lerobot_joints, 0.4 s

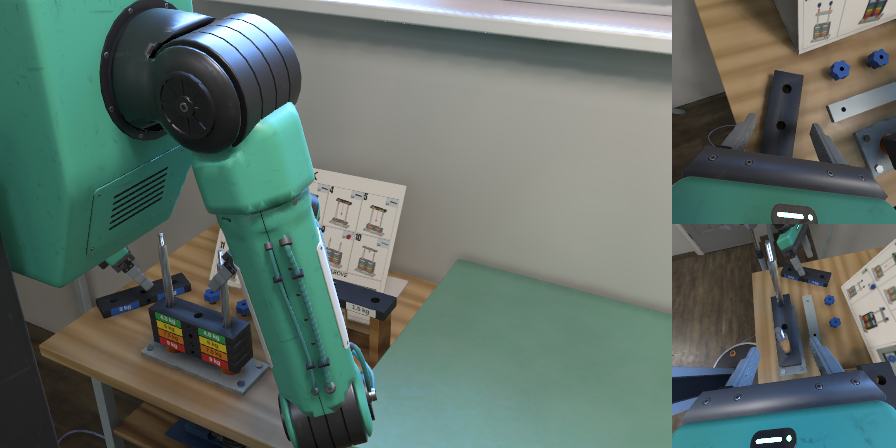R joints 3 13 -35 110 43 -78 130, 396 30 238, 1 65 -76, 100 -1 1, 74. L joints -3 32 -13 83 46 -47 -31, 509 372 66, 42 -25 -87, -50 -86 0, 80. Torso joints 913. Base. Camera -443 -647 920, 77 42 -48, 48 -88 -1
{"right_j1.pos": 2.7, "right_j2.pos": 13.0, "right_j3.pos": -35.1, "right_j4.pos": 110.3, "right_j5.pos": 43.2, "right_j6.pos": -78.0, "right_j7.pos": 129.6, "right_grip.pos": 67, "left_j1.pos": -3.3, "left_j2.pos": 31.5, "left_j3.pos": -12.8, "left_j4.pos": 82.5, "left_j5.pos": 46.2, "left_j6.pos": -47.1, "left_j7.pos": -30.7, "left_grip.pos": 73, "t1.pos": 913.2, "forward.pos": 0.0, "left.pos": 0.0, "turn_left.pos": 0.0}

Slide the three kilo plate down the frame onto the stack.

{"right_j1.pos": 2.7, "right_j2.pos": 12.9, "right_j3.pos": -35.1, "right_j4.pos": 110.3, "right_j5.pos": 43.2, "right_j6.pos": -78.0, "right_j7.pos": 129.6, "right_grip.pos": 67, "left_j1.pos": -2.7, "left_j2.pos": 31.1, "left_j3.pos": -13.3, "left_j4.pos": 80.5, "left_j5.pos": 46.8, "left_j6.pos": -46.1, "left_j7.pos": -31.9, "left_grip.pos": 69, "t1.pos": 913.2, "forward.pos": 0.0, "left.pos": 0.0, "turn_left.pos": 0.0}
